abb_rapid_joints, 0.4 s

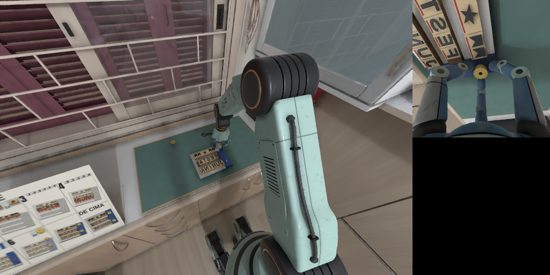R joints 10 28 103 3 39 30, 463 -83 57, 0 0 -100, 74 -67 0, 34, tips 0 -26 146, 22 12 146, -22 13 147. Torso joints 188. Base. Camera 49 179 685, 60 -26 -75, -40 -92 0
MoveAbsJ [9.6,27.6,103.1,2.8,38.8,30.4], vmax, fine, tool0;
g_MoveTo 34.4;
Set_thumb [0.0,-25.6,146.3];
Set_index [21.6,12.4,146.3];
Set_middle [-21.6,12.7,146.5];
Set_torso [188.3];
Set_base [0.0,0.0,0.0];

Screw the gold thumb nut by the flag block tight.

MoveAbsJ [9.6,27.6,103.1,2.9,38.8,-24.4], vmax, fine, tool0;
g_MoveTo 34.6;
Set_thumb [0.0,-25.6,146.1];
Set_index [21.7,12.1,146.3];
Set_middle [-21.6,12.8,146.5];
Set_base [0.1,0.0,0.0];
